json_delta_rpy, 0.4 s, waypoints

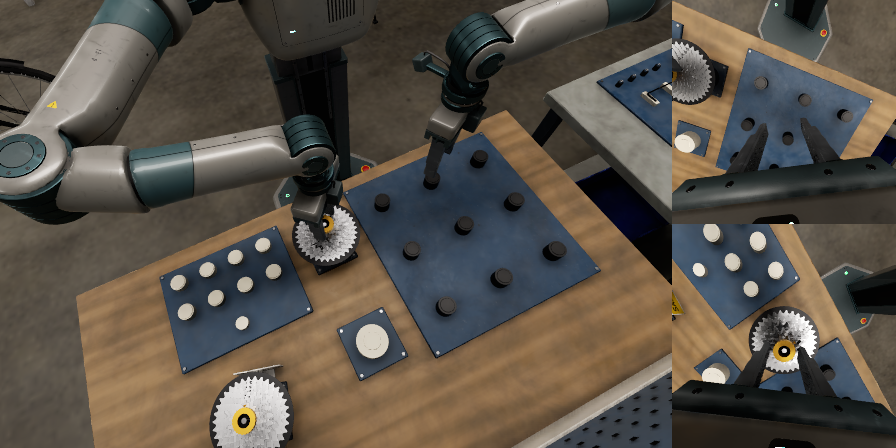R 478 -134 145, 0 0 -100, -80 60 0, 51. L 454 136 203, 0 0 -100, -58 82 0, 61. Base. Camera 797 -178 799, -42 9 -90, 33 94 -6

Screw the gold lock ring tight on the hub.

{"right": {"position": {"x": 0.1, "y": -0.3, "z": 0.2}, "rotation": {"roll": -0.2, "pitch": -0.1, "yaw": -0.5}, "grip": 0.05}, "left": {"position": {"x": 0.0, "y": 0.1, "z": 0.1}}, "base": {"forward": 0.0, "left": -0.1, "turn_left": 0.0}}
